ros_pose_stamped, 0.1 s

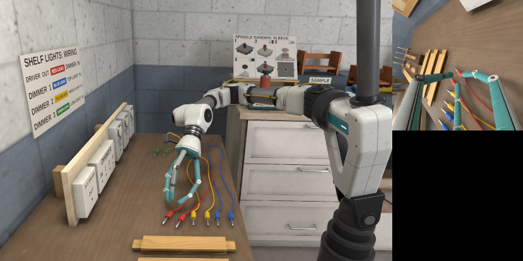R 587 39 48, 25 70 -67, -23 -63 -74, 26, tips 0 -19 200, 17 10 200, -17 10 200. Base. Camera 542 757 529, -2 -94 -35, -100 1 3
pose: {position: {x: 0.5867, y: 0.0391, z: 0.0475}, orientation: {x: -0.900, y: 0.159, z: -0.070, w: 0.401}}
gripper: {position: 0.0259}
thumb: {thumb_x: 0.0000, thumb_y: -0.0194, thumb_z: 0.1995}
index: {index_x: 0.0167, index_y: 0.0098, index_z: 0.1998}
middle: {middle_x: -0.0167, middle_y: 0.0098, middle_z: 0.1998}
base: {forward: 0.0000, left: 0.0000, turn_left: 0.000}

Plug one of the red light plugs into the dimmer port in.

pose: {position: {x: 0.5953, y: 0.0563, z: 0.0233}, orientation: {x: -0.900, y: 0.157, z: -0.069, w: 0.401}}
gripper: {position: 0.0262}
thumb: {thumb_x: 0.0000, thumb_y: -0.0193, thumb_z: 0.1998}
index: {index_x: 0.0169, index_y: 0.0099, index_z: 0.1998}
middle: {middle_x: -0.0170, middle_y: 0.0100, middle_z: 0.1999}
base: {forward: 0.0000, left: 0.0002, turn_left: 0.000}
